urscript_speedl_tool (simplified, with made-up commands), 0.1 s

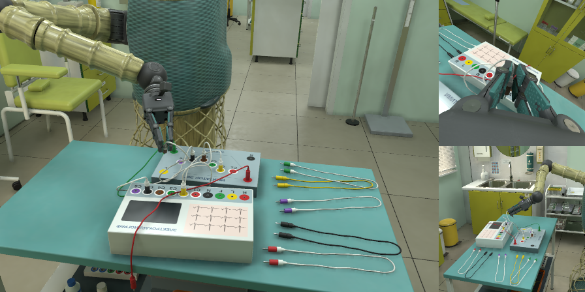R -132 466 875, 24 44 -86, -96 0 -27, 11. Camera 664, 1 48 88, 100 -2 0

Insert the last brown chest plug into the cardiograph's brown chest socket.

speedl(in_tool([0.031, 0.037, 0.157, -0.68, 0.25, 0.30]), a=5)
rq_move(255)
